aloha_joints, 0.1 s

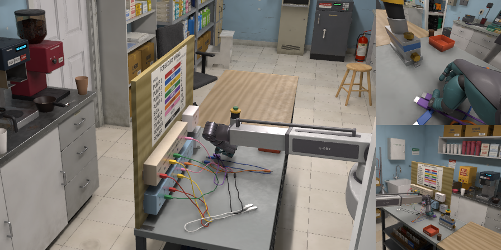R joints 9 84 227 -41 -99 152, 702 -254 24, 25 -40 -88, -89 -46 -4, 10, tips 17 27 104, 17 68 106, 7 36 86, -9 32 79, -18 32 70. Torso joints 628. Base. Camera 367 1699 1028, 24 -89 -40, -96 -27 2
[0.159, 1.472, 0.227, -0.709, -1.731, 2.656, 0.11, 0.017, 0.027, 0.104, 0.017, 0.068, 0.106, 0.007, 0.036, 0.086, -0.009, 0.032, 0.079, -0.018, 0.032, 0.070, 0.628, 0.000, 0.000, 0.000]

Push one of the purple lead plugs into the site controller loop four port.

[0.156, 1.471, 0.231, -0.713, -1.757, 2.665, 0.11, 0.017, 0.027, 0.104, 0.017, 0.068, 0.105, 0.006, 0.037, 0.087, -0.009, 0.032, 0.078, -0.018, 0.033, 0.071, 0.628, 0.000, 0.000, 0.000]
